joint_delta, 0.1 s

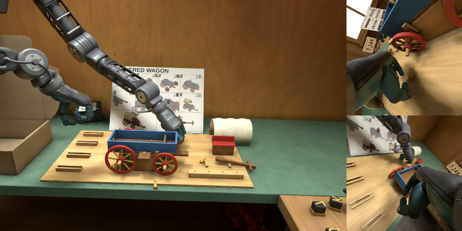R joints 57 17 -94 91 40 -44 28, 444 106 987, 0 0 -100, 53 85 0, 2, tips 17 30 107, 19 51 108, 6 43 74, -10 40 66. L joints 18 24 -17 55 16 -28 -18, 601 426 847, 13 40 -91, -95 32 0, 11, tips 17 -29 106, 18 -65 107, 6 -43 74, -10 -40 66. Torso joints 578. Base. Camera 1055 -336 1308, -49 79 -37, 84 54 3

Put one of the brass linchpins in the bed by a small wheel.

R500500500500500500500498t500505500i500500500m500500499r500500499 L500500500500500500500499t500500500i500500500m500500500r500500500
